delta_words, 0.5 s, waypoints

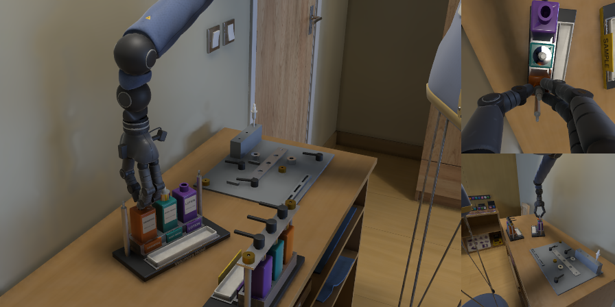R -212 678 1169, 1 100 0, 70 0 -72, 12, tips 0 -19 176, 15 13 178, -15 17 178. Base. Camera 841, 0 43 90, 100 -1 0

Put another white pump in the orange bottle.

R up 1 open 5t500497500i500503500m500503500 B500500500
